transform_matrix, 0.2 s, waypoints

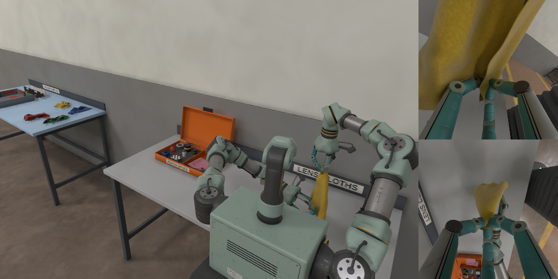R 517 -2 369, 5 1 -100, -88 47 -4, 2, tips 0 -11 144, 7 4 143, -7 3 143. L 481 -14 178, -7 -96 -26, -51 -19 84, 1, tips 0 8 143, 8 -3 143, -8 -2 143. Base. Camera -548 -226 966, 72 54 -43, 60 -80 1
right matrix: -0.473 -0.879 0.052 0.517 -0.880 0.474 0.012 -0.002 -0.036 -0.040 -0.999 0.369; gripper: 0.002; thumb: 0.000 -0.011 0.144; index: 0.007 0.004 0.143; middle: -0.007 0.003 0.143
left matrix: 0.855 -0.513 -0.074 0.481 -0.195 -0.186 -0.963 -0.014 0.480 0.838 -0.259 0.178; gripper: 0.001; thumb: 0.000 0.008 0.143; index: 0.008 -0.003 0.143; middle: -0.008 -0.002 0.143
base: 0.000 0.000 0.000

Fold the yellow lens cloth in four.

right matrix: -0.511 -0.858 0.045 0.522 -0.858 0.513 0.020 0.001 -0.040 -0.029 -0.999 0.368; gripper: 0.000; thumb: 0.000 -0.001 0.139; index: -0.006 -0.004 0.135; middle: 0.006 -0.004 0.134
left matrix: 0.862 -0.507 -0.014 0.478 -0.141 -0.214 -0.967 -0.013 0.487 0.835 -0.256 0.180; gripper: 0.000; thumb: 0.000 0.001 0.138; index: -0.005 0.003 0.135; middle: 0.005 0.003 0.135
